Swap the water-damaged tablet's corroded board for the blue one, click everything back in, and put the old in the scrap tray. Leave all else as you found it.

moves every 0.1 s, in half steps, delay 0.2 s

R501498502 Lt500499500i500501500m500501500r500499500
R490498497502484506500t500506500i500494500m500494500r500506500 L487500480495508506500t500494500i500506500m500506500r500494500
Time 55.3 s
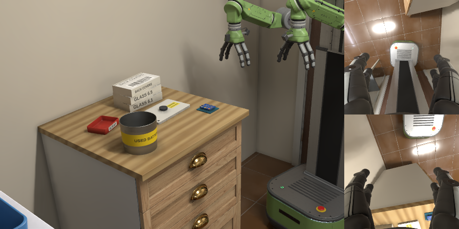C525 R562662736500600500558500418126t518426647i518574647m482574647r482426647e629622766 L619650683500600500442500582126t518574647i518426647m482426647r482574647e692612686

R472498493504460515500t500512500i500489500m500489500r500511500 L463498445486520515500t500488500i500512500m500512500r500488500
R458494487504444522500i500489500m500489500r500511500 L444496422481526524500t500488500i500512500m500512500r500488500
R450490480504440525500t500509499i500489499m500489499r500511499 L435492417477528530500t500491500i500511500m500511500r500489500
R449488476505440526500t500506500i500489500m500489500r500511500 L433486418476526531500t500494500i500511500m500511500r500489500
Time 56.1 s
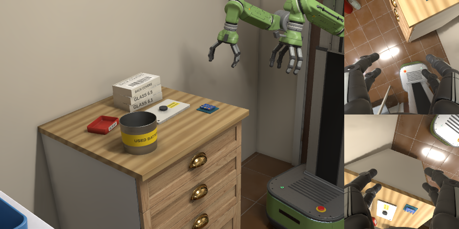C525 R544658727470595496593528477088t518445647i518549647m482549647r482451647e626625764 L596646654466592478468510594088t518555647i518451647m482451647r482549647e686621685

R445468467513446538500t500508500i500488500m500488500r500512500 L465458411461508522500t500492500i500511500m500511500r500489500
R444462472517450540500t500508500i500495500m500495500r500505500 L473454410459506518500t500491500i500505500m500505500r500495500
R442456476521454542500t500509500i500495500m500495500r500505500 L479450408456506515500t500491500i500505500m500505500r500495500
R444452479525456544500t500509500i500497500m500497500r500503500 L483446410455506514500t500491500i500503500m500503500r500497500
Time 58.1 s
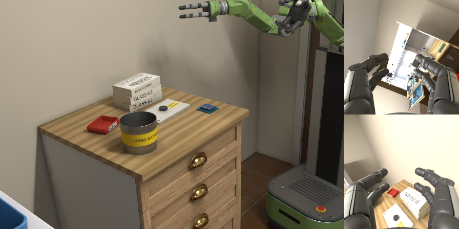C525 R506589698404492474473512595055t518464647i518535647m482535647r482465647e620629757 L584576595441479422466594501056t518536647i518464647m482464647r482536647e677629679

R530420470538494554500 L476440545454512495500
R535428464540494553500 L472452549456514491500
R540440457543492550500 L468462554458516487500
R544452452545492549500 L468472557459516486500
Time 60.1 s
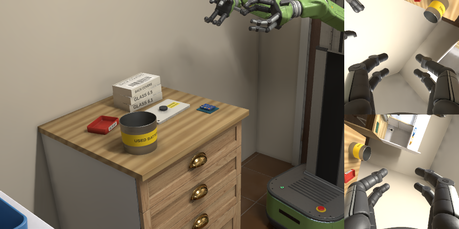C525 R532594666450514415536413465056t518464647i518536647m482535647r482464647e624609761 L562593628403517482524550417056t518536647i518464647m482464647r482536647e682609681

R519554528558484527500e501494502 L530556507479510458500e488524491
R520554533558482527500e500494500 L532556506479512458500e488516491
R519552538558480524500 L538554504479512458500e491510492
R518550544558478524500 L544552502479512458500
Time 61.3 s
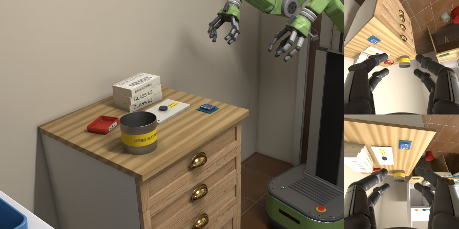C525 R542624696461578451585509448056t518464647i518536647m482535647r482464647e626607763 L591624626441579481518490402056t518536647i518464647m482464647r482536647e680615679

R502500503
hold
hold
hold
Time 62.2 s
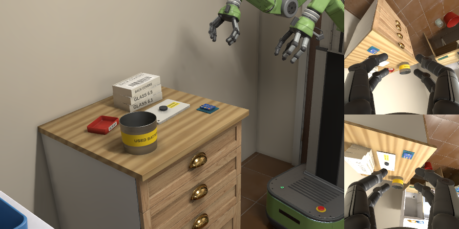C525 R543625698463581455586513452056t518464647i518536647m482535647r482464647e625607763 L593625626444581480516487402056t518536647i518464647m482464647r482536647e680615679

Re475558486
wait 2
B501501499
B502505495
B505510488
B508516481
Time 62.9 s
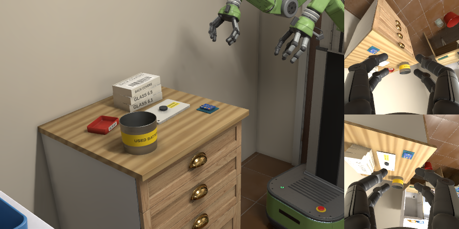C525 R543625698462581455586513451056t518464647i518536647m482535647r482464647e625607762 L592625626444581480515486402056t518536647i518464647m482464647r482536647e680615678

B512522475
B514528470
B517533464
B520537458
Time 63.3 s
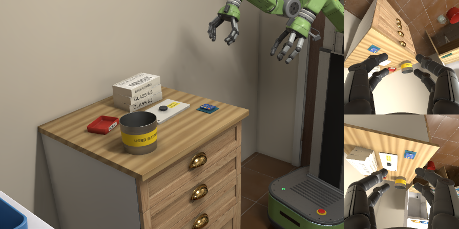C525 R541625698459581458582513444056t518464647i518536647m482535647r482464647e628607756 L585625622443581485508486401056t518536647i518464647m482464647r482536647e677615669

B523541452
B525546447
B527550443
B530553438
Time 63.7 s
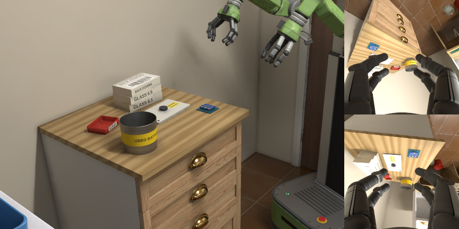C525 R539625697453581464573513433056t518464647i518536647m482535647r482464647e633607744 L572625616441581493494486401056t518536647i518464647m482464647r482536647e669615651

B532556434
B534559431
B535562429
B536564426
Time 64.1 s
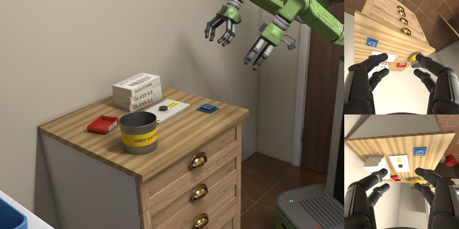C525 R536624697447581474559513421056t518464647i518536647m482535647r482464647e637607725 L552625611441581504475486404056t518536647i518464647m482464647r482536647e655615627

R500500500 B537566424
B538566422
B539567422
B539567422
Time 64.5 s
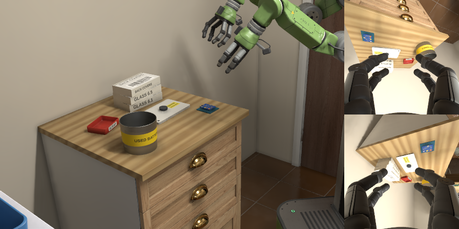C525 R532624697443581486541513410056t518464647i518536647m482535647r482464647e637607703 L530625610443581517455487412056t518536647i518464647m482464647r482536647e633615604

B539567422
B538566423
B538566423
B536564426
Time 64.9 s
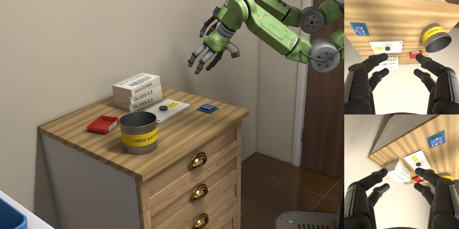C525 R528624698441581498522513403056t518464647i518536647m482535647r482464647e631607681 L509625613448581528438487423056t518536647i518464647m482464647r482536647e606615585

B535562428
B533559432
B532556435
B530553438
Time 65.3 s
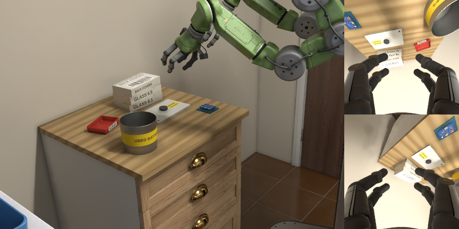C525 R525624700442581510502513401056t518464647i518536647m482535647r482464647e622607662 L488625621455581538423487437056t518536647i518464647m482464647r482536647e577615573

B528550442
B525546447
B523541453
B520537458
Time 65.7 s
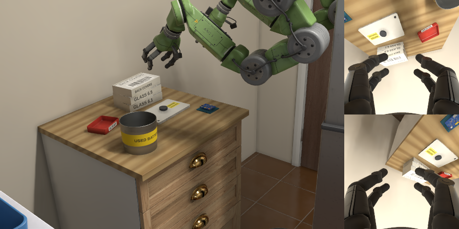C525 R522625703445581519485513402056t518464647i518536647m482535647r482464647e612607649 L473625631462581545414487451056t518536647i518464647m482464647r482536647e553615568

B517532463
B514527469
B511522475
B508517482
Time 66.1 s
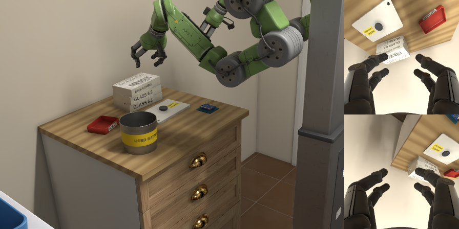C525 R521625705447581526473513405056t518464647i518536647m482535647r482464647e605607641 L463625639467581549409487461056t518536647i518464647m482464647r482536647e537615568

B505511488
B503505494
hold
hold
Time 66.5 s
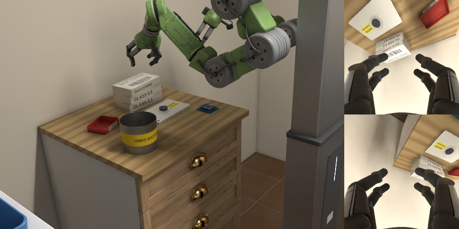C525 R520625705448581528470513405056t518464647i518536647m482535647r482464647e602607638 L461625641469581550408487464056t518536647i518464647m482464647r482536647e531615568

hold
hold
hold
hold
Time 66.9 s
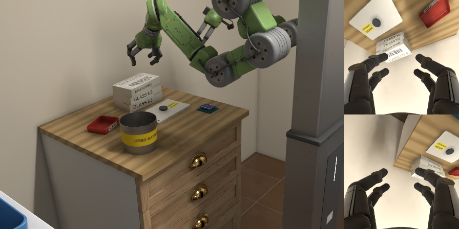C525 R521625706448581527470513405056t518464647i518536647m482535647r482464647e601607638 L462625642469581550408486464056t518536647i518464647m482464647r482536647e531615568

R500502497 L500502497
R503512498e500514500 L503512498e500514500
R504526499e500528500 L503526498e500528500
R503532500e498534501 L502532499e498534501
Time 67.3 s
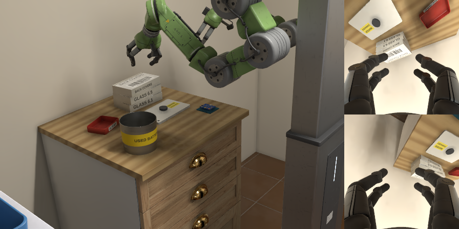C525 R521626705448581527470513405056t518464647i518536647m482535647r482464647e602608638 L461626642469581550408487464056t518536647i518464647m482464647r482536647e531615568

R500522500e498526501 L500522500e498526501
hold
R500500497
L503498498
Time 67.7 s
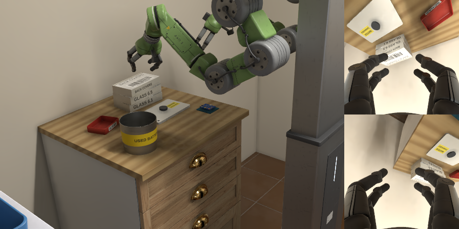C525 R521631706448581527470513405056t518464647i518536647m482535647r482464647e601614638 L461631642469581550408487464056t518536647i518464647m482464647r482536647e531621568

hold
hold
Rt500498500i500502500m500502500r500498500
Rt500484501i500517501m500517501r500484501
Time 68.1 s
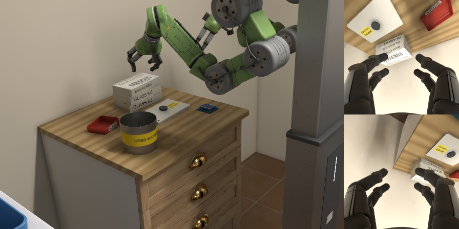C525 R521631705448581527470513405056t518464647i518536647m482535647r482464647e601613638 L461631642469581550408487464056t518536647i518464647m482464647r482536647e531621568

Rt500460496i500540497m500540497r500460497
Rt500447486i500557486m500557486r500443486
Rt500452480i500552480m500552480r500448480
Rt500470484
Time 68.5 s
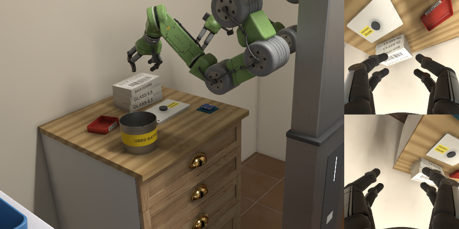C525 R521631706448581527470513405125t518429644i518570646m482570646r482431646e601613638 L461631642469581550408487464056t518536647i518464647m482464647r482536647e531621568

Rt500487491r500485490
Rt500490492
Rt500495494
hold
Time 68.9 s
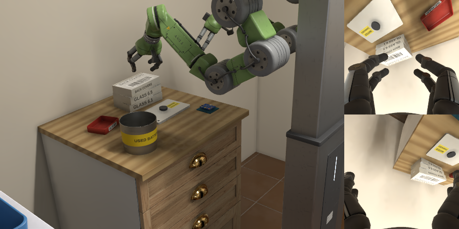C525 R521631706448581527470513405126t518400628i518601629m482601629r482398629e601613638 L461631642469581550408487464056t518536647i518464647m482464647r482536647e531621568

Lt500503501i500497501m500497501r500503501
Lt500513503i500488503m500488503r500512503
Lt500523503i500474502m500474502r500526502
Lt500532499i500467499m500467499r500533499
Lt500524498i500473497m500473497r500527497
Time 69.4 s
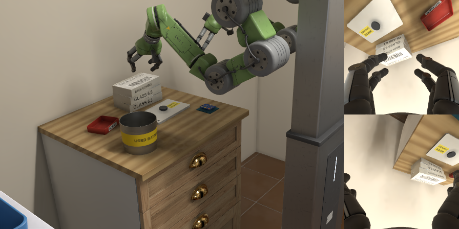C525 R521631706448581527470513405126t518399627i518601629m482601629r482398629e601613638 L461631642469581550408487464078t518548649i518453649m482453649r482547649e531621568

Lt500516497
hold
hold
hold
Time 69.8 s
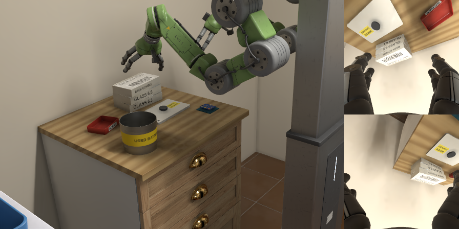C525 R521631706448581527470513405126t518399627i518601629m482601629r482398629e601613638 L461631642469581550408487464126t518573647i518427647m482427647r482573647e531621568

L502500499t500499500i500501500m500501500r500499500
L505510504496506501500t500491500i500506500m500506500r500494500
L509518506491512502500t500488500i500512500m500512500r500488500
L512524509488514501500t500489500i500512500m500512500r500488500
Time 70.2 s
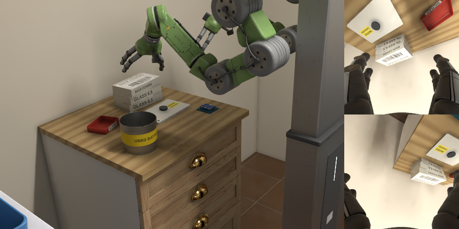C525 R521631705448581527470513405126t518399627i518601629m482601629r482398629e601613638 L461632642469581550407486466126t518571647i518428647m482428647r482572647e531621568

L510524510488514501500t500492500i500511500m500511500r500489500
L510524510488514501500t500494500i500511500m500511500r500489500
L509522508488514501500t500495500i500511500m500511500r500489500
L512524509488514501500t500495500i500511500m500511500r500489500
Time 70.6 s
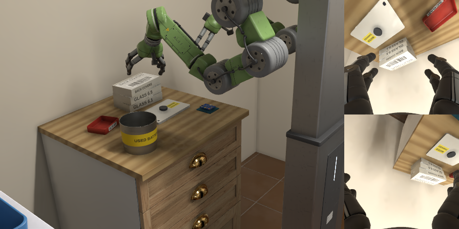C525 R521631706448581527470513405126t518399627i518601629m482601629r482398629e601613638 L463637644474585546404483477099t518558647i518443647m482443647r482557647e529621570

L510522510488514501500t500494499i500511497m500511497r500489497
L510524510488514501500t500492500i500511493m500511493r500488493
L509522508488514501500t500492500i500512488m500512488r500488488
L509524508488514501500t500491497i500512486m500513486r500488486
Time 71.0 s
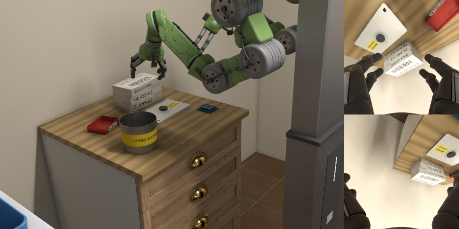C525 R521631706448581527470513405126t518399627i518601629m482601629r482398629e601613638 L465641646477588541403481487081t518552647i518455646m482455646r482545646e528621572

L512524509488514501500t500491494i500511490m500511490r500489490
L512524509488516501500t500491491i500505495m500505495r500495495
L510524510488514501500t500491488i500503498m500503498r500497498
L510522510488514501500t500489489i500503499m500503499r500497499
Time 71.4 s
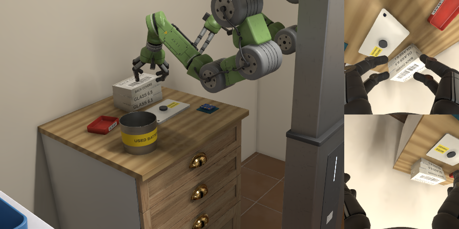C525 R521631706448581527470513405126t518399627i518601629m482601629r482398629e601613638 L467648648481592535402479500053t518539641i518470631m482471631r482529631e527621574

L512524509488514501500t500490493i500503500m500503500r500497500
L510524510487514502500t500493500i500505499m500505499r500495499
L510524510488514501500t500492501i500519492m500519492r500481492
L510522510490516500500t500504500i500501500m500500501r500500501
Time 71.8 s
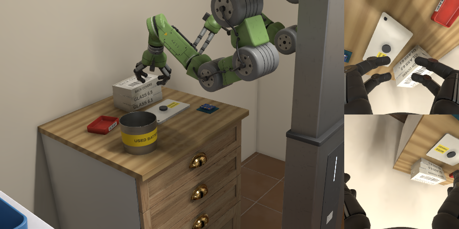C525 R521631706448581527470513405126t518399627i518601629m482601629r482398629e601613638 L469652650483594530403479510039t518528631i518473630m482473630r482527630e526621577

L509524508492516499500t500499497i500498501m500498501r500502501
L510524510490516497500t500501498i500490504m500490504r500510504
L512524509490516497500
L509522508490516497500
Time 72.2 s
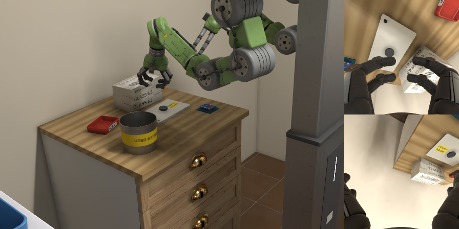C525 R521631706448581527470513405126t518399627i518601629m482601629r482398629e601613638 L471658653487596523405481524034t518526630i518476630m482477630r482523630e524622580

L509524508490516497500
L510524510492514496500
L510524510493514498500
L509524508492516499500
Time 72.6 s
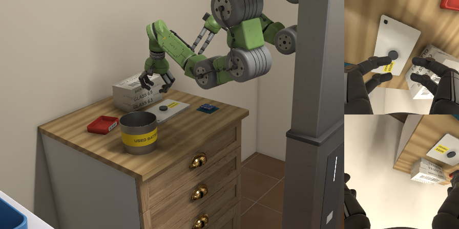C525 R521631706448581527470513405126t518399627i518601629m482601629r482398629e601613638 L472663654491598518408485535036t518526630i518474630m482474631r482526631e522621583

L510524507490516497500
L510522510490516497500
L510522510490516497500
L510524510490516497500
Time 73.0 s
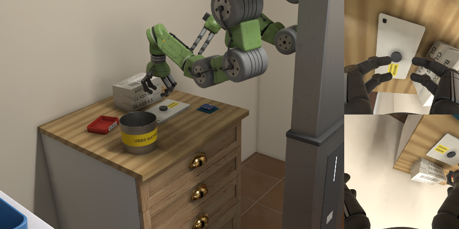C525 R521631706448581527470513405126t518399627i518601629m482601629r482398629e601613638 L475669657495599512412490547036t518526630i518474630m482474631r482526631e521621587

L509524508492516499500
L509524508493516498500
L512524509492516496500
L512524509490516497500
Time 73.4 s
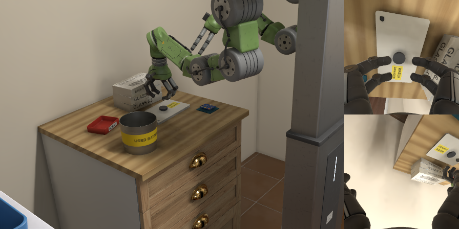C525 R521631706448581527470513405126t518399627i518601629m482601629r482398629e601613638 L476674659498600506418495557036t518526630i518474630m482474631r482526631e520621591

L509522508492514499500
L506512505496508498500
hold
hold
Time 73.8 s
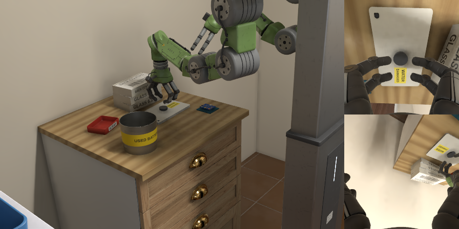C525 R521631706448581527470513405126t518399627i518601629m482601629r482398629e601613638 L478678661500600500424500565036t518526630i518474630m482474631r482526631e518621595

hold
hold
L499510496
L497520492498496501500
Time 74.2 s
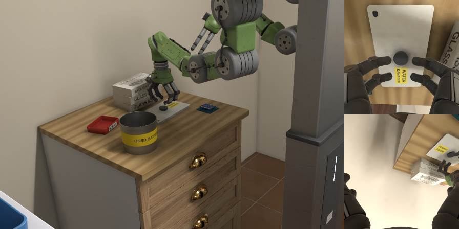C525 R521631706448581527470513405126t518399627i518601629m482601629r482398629e601613638 L478678661500600500424500565036t518526630i518474630m482474631r482526631e518621595

L497524490
L498520491501496502500
L500520493
L499516496
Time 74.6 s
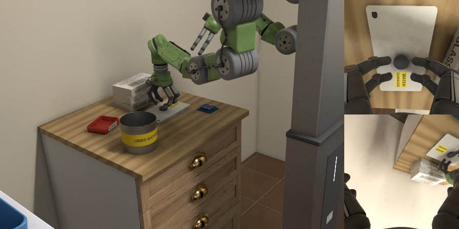C525 R521631706448581527470513405126t518399627i518601629m482601629r482398629e601613638 L478682660500600500423500564036t518526630i518474630m482474631r482526631e519623594

L502514499
L502516499
L502518499
L499516498
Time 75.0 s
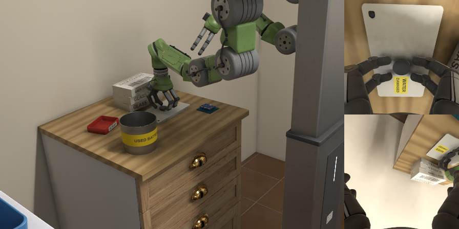C525 R521631706448581527470513405126t518399627i518601629m482601629r482398629e601613638 L478686659500600500422500563036t518526630i518474630m482474631r482526631e519624594

L500510497
hold
Lt500501500
hold
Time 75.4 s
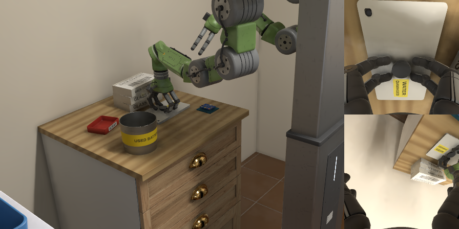C525 R521631705448581527470513405126t518399627i518601629m482601629r482398629e601613638 L478687659499600501422499563036t518526630i518474630m482474630r482526630e519624594

Lt500496501i500502501m500502501r500498501
Lt500495501i500504501m500504501r500496501
hold
Lt500497500i500504501m500504501r500495500
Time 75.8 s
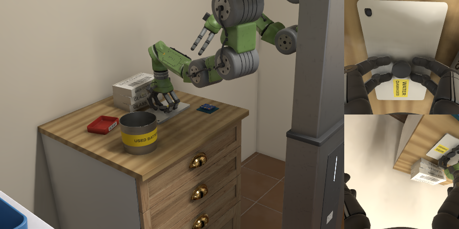C525 R521631706448581527470513405126t518399627i518601629m482601629r482398629e601613638 L477687659499600500422499563035t518525630i518474630m482474630r482525630e519624594

Li500504501m500504501r500495500
Li500504501m500504501r500495500
Lt500498501i500504501m500504501r500496501
Lt500497501i500504501m500504501r500496501
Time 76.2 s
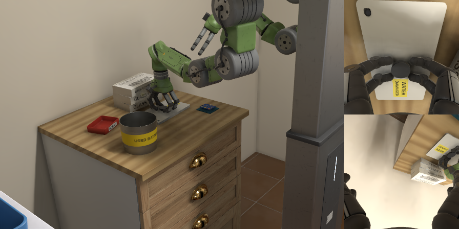C525 R521631706448581527470513405126t518399627i518601629m482601629r482398629e601613638 L477687659499600500422499563027t518521630i518478630m482478630r482520630e519625594

Lt500497500i500504500m500504500r500495500
Lt500497500i500505500m500505500r500495500
Lt500497500r500495500
Lt500497500i500500501m500504500r500495500
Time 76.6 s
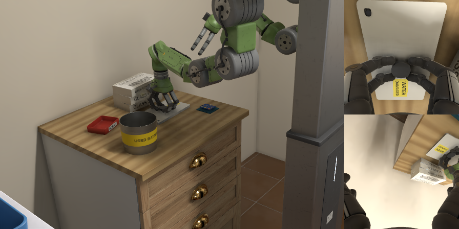C525 R521631706448581527470513405126t518399627i518601629m482601629r482398629e601613638 L477687659499600501422499563021t518519630i518481630m482481630r482516630e519624594

Lt500497500m500499500r500501500
Lt500496500r500501500
Lr500501500
Lt500497498i500507497m500507497r500493497
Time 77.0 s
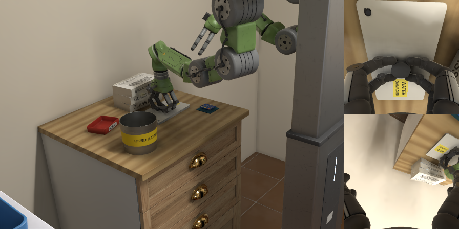C525 R521631706448581527470513405126t518399627i518601629m482601629r482398629e601613638 L477688659499600501422499563017t518515630i518482630m482482630r482514630e519625594

Lt500487492i500523487m500523487r500478486
Lt500479483i500534473m500534473r500467472
Lt500477482i500534471m500534471r500466469
Li500533473m500532473r500467471
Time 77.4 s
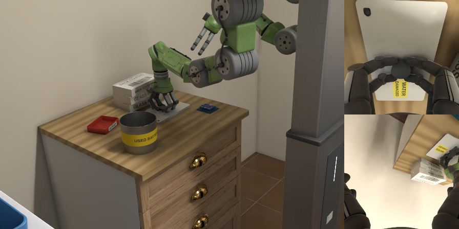C525 R521631706448581527470513405126t518399627i518601629m482601629r482398629e601613638 L477688659499600500422499563010t518512628i518486628m482487628r482511628e519625594

Lt500479485i500532475m500532475r500468473
hold
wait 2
R502454496t500503502i500497502m500497502r500503502 L502490496
R502408496t500509508i500490506m500490506r500510506 L502478496
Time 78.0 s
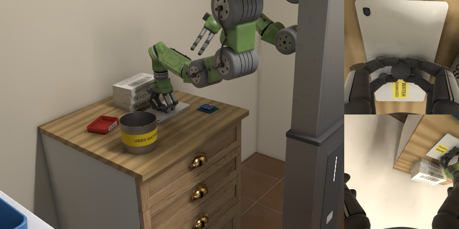C525 R521630706448581527470513405126t518399627i518601629m482601629r482398629e601613638 L477688659499600500422499563009t518511628i518486627m482487627r482510627e519625594

R502382499t500512510i500487508m500487508r500513508 L502462499t501479484i500533473m500532474
R502388499t500512510i500487508m500487508r500513508 L502454499
R499404498t500512509i500489508m500489508r500512508 L502448499
R493432498498498501500t500507505i500496503m500496503e458484544 L502442499t502478481i500534471m500528479r500473479
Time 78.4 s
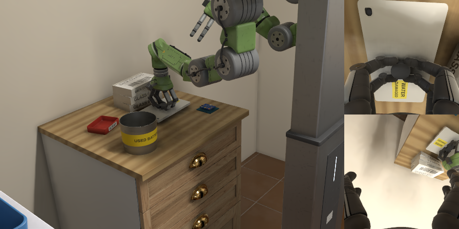C525 R521608706448581528470513405126t518412638i518588637m482588637r482411637e594610646 L478681659499600500422499563011t517512629i518485629m482491625r482506625e519623593

R479490496495492504500t500511505i500482508m500482508r500518508e468516534 L502430499t502477479i500535469m500526483r500476483
R464546495492486509500t500500499i500497502m500497502r500501501 L502418499i500535466m500525483
R456584495490482510500t500501500i500496502m500496502r500503501 L502402499
R454596495491482512500t500523507i500466508m500466508r500534508 L502392499
